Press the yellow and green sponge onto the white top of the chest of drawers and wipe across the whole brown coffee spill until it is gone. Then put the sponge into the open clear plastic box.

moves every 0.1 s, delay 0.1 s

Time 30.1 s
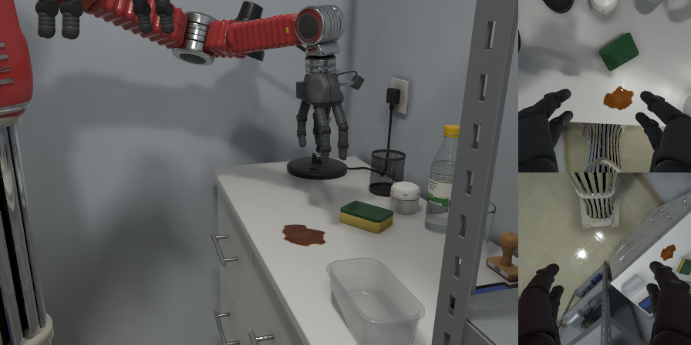C518 R455503395500600500551500586126t518426647i518574647m482574647r482426647e412473332 L530565487505600502531500405104t518560646i518441647m482441647r482559647e462515535

L534522499501481498500
L534523499501481497500
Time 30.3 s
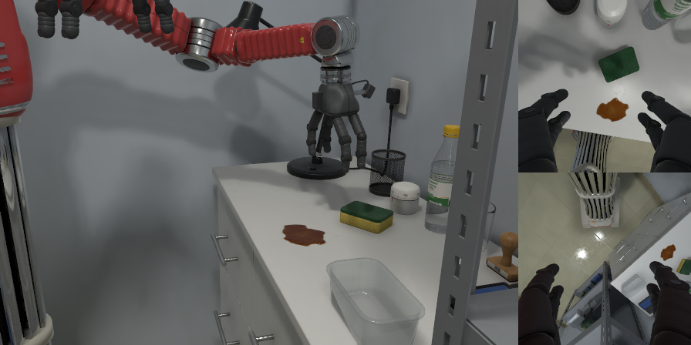C518 R455503395500600500551500586126t518426647i518574647m482574647r482426647e412473332 L536569487505600503541500409107t518561646i518439647m482439647r482561647e465517529

L533524500501481497500
L527527500501482498500
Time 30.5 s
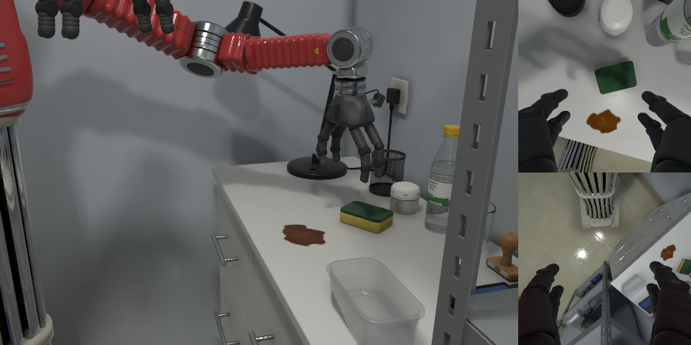C518 R455503395500600500551500586126t518426647i518574647m482574647r482426647e412473332 L545575486506600504556500417107t518561646i518439647m482439647r482561647e469519521

L523528500501482498500
L514518500501489498500
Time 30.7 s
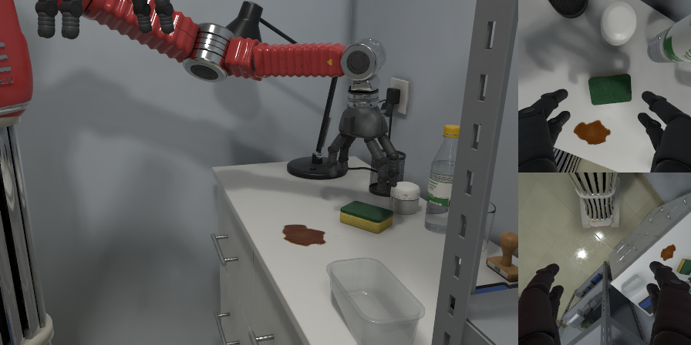C518 R455503395500600500551500586126t518426647i518574647m482574647r482426647e412473332 L551581486506600506567501425107t518561646i518439647m482439647r482561647e472520514

hold
L500499502
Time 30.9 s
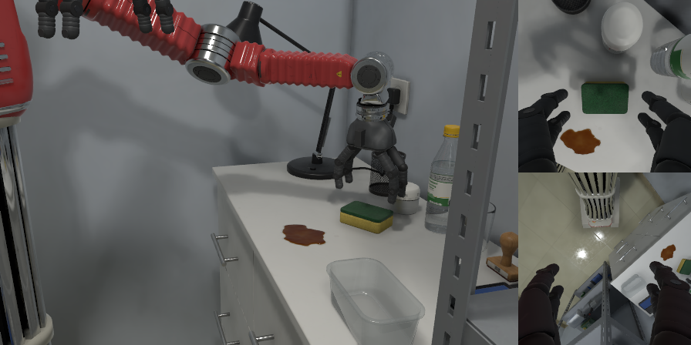C518 R455503395500600500551500586126t518426647i518574647m482574647r482426647e412473332 L555586485506600507573501432107t518561646i518439647m482439647r482561647e473520508

hold
hold
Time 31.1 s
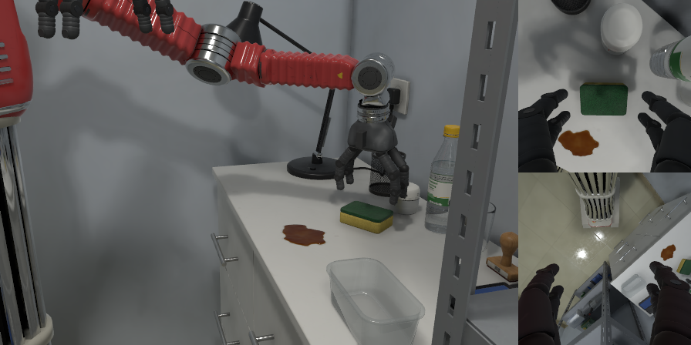C518 R455503395500600500551500586126t518426647i518574647m482574647r482426647e412473332 L555586486506600508574500432107t518561646i518439647m482439647r482561647e473520508

hold
hold
